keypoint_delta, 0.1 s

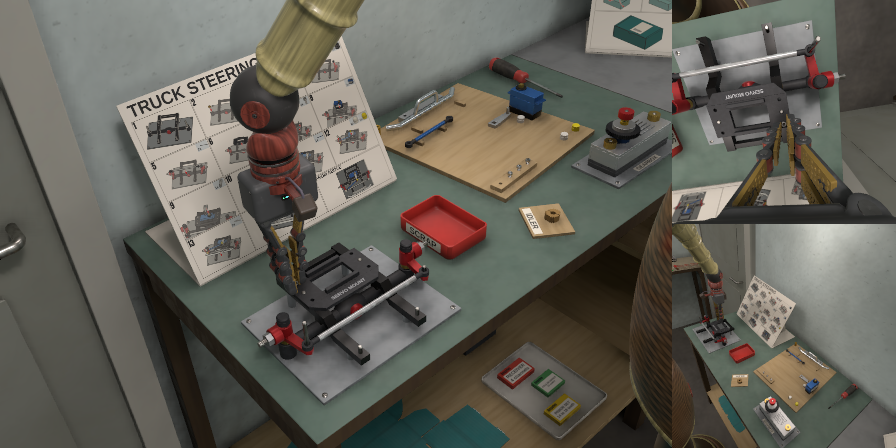R -110 664 754, 1 100 0, -85 1 -52, 8. Base. Camera 1621, -4 61 79, 100 7 0

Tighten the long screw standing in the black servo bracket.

R500499500507500499493500503 B500500500
